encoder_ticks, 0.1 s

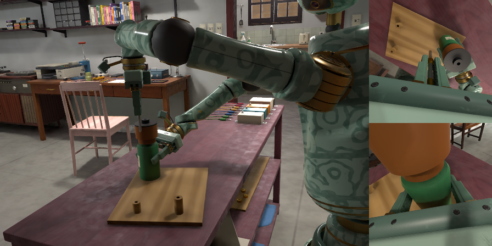R joints 94 -9 -129 44 -131 -33 -112, 619 195 85, 19 92 -34, 98 -20 0, 69. L joints 126 38 -109 79 -107 111 -143, 584 260 261, 0 1 -100, 57 -82 -1, 12. Torso joints 240. Base. Camera -24 963 476, 52 -81 -27, -85 -52 -5
3119,1945,579,2552,560,1673,778,69,3487,2481,811,2945,828,3310,417,12,240,0,0,2048

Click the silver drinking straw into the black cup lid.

3117,1944,579,2548,561,1670,783,64,3497,2377,819,2833,843,3344,404,8,239,0,0,2048
